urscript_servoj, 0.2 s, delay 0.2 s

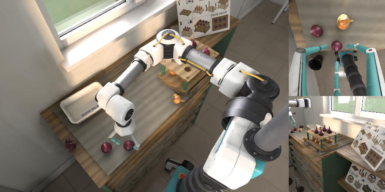R joints 90 15 -93 103 -93 87 41, 391 83 105, 0 0 -100, -68 -73 0, 75, tips 0 -44 200, 38 22 199, -38 22 199. Torso joints 362. Base. Camera 136 308 969, 32 -46 -83, -83 -56 -1
servoj([1.5684, 0.2661, -1.6186, 1.7977, -1.6168, 1.5225, 0.7088])
rq_move(145)
set_thumb([0.000, -0.044, 0.200])
set_index([0.038, 0.022, 0.199])
set_middle([-0.038, 0.022, 0.199])
set_torso([0.362])
set_base([0.000, 0.000, 0.0000])

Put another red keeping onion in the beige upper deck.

servoj([1.5000, 0.2621, -1.6724, 1.7683, -1.6951, 1.4645, 0.6932])
rq_move(175)
set_thumb([0.000, -0.036, 0.199])
set_index([0.030, 0.017, 0.199])
set_middle([-0.030, 0.017, 0.199])
set_base([0.000, 0.000, -0.0001])
